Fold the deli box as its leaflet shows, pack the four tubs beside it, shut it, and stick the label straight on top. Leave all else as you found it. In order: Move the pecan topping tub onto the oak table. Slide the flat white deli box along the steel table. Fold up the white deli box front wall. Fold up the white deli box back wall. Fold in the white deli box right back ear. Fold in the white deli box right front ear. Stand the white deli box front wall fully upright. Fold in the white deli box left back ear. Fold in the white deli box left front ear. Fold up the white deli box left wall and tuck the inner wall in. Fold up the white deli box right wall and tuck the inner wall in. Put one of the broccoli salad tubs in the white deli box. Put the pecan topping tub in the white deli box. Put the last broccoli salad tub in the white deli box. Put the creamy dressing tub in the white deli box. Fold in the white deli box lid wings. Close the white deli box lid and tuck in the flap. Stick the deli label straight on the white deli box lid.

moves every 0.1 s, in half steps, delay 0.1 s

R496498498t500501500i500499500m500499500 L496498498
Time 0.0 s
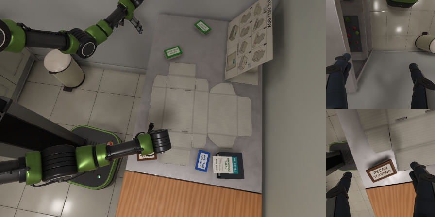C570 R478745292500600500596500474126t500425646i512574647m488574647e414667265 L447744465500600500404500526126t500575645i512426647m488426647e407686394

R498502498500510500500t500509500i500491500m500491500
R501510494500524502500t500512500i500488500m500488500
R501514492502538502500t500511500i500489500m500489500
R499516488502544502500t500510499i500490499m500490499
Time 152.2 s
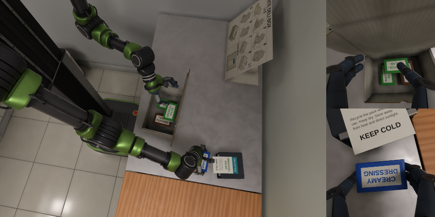C570 R546765275539591488473499404093t500445646i512554647m488556646e445679293 L507723352567574491460526412074t500546646i512455646m488454647e410692427

Rt500510501i500490501m500495502 L517450544520526464500
Rt500512501i500488501m500493502 L518452540520528466500
Rt500513500i500486500m500489501 L518454538522530466500
Ri500485500 L520456534522530466500
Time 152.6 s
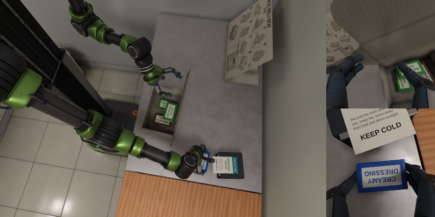C570 R546765276539591488472499404090t500448646i512554647m488556647e445679293 L510715358578562487454542421077t500548646i512454646m488453647e406691429

L521458532522530468500
Ri500485500 L521460530521530470500
L521460528521532470500
L521462526523532470500
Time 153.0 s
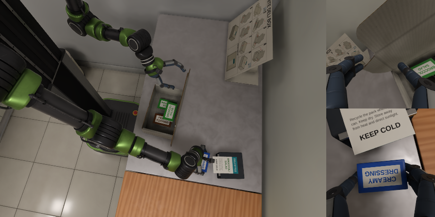C570 R546765275539591488472499404088t500449646i512554646m488555647e445679293 L514707364586547478451561438077t500548646i512454646m488453647e402691429

L521464525523532470500
L522466523521532470500
L522468521521532470500
L522470521521532472500
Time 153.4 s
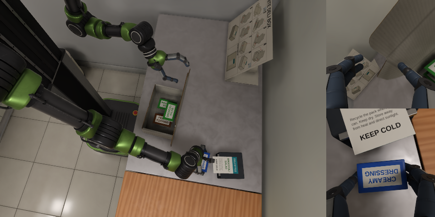C570 R546765275539591488472499404088t500449646i512553646m488554646e445679293 L518701368588535467453576456077t500548646i512454646m488453647e401691427

L524470521523532472500
L524472521523532472500
L524476519523534470500
L524480517523534470500
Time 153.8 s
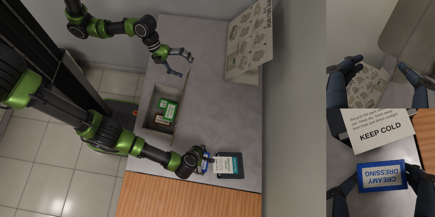C570 R546765275539591488472499404088t500449646i512553646m488554646e445679293 L522696371585526455460588475077t500548646i512454646m488453647e403691424

L526482517523532470500
L527484515523532472500
L528488515523532472500
L528490515523532472500
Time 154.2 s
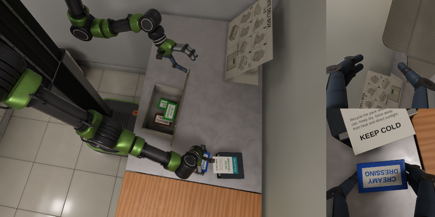C570 R546765275539591488472499404088t500449646i512553646m488554646e445679293 L527693373579520442472596494077t500548646i512454646m488453647e408692422

L529494513523532472500
L529496513525532471500
L529502513525530473500
L531504511525530473500
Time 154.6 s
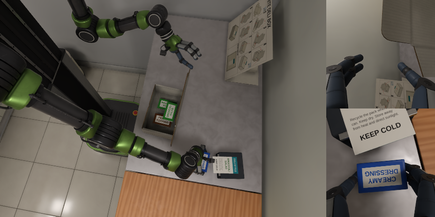C570 R546765275539591488472499404088t500449646i512553646m488554646e445679294 L531692375570516430489599512077t500548646i512454646m488453647e414693420

L531506511525530473500
L531508511527530473500
L531510511527530473500
L533514514527530473500
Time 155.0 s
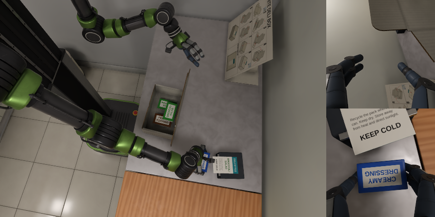C570 R546765275539591488472499404088t500449646i512553646m488554646e445679294 L537693376559517421508596527077t500548646i512454646m488453647e421693420

L535514514527530475500
L535516514529530475500
L535516514529530475500
L534518516531530475500
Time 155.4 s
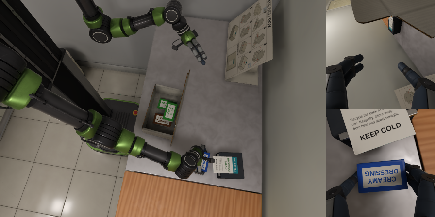C570 R546765275539591488472499404088t500449646i512553646m488554646e445679294 L542696378549521415525590537077t500548646i512454646m488453647e427692420

L534520516531530475500
L536520516531530475500
L536520518531530477500
L538522518531530477500
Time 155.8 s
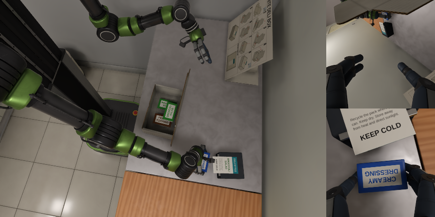C570 R546765275539591488472499404088t500449646i512553646m488554646e445679294 L548700380536531412547576546077t500548646i512454646m488453647e438691420

L538522518531530477500
L538522518531530477500
L538520520531530477500
L536518520531528477500
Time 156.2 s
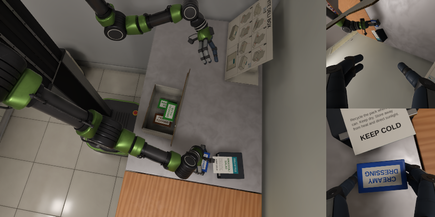C570 R546765275539591488472499404088t500449646i512553646m488554646e445679294 L555704383525543413564560548077t500548646i512454646m488453647e446688421

L527514515522518484500
hold
L504502502
hold
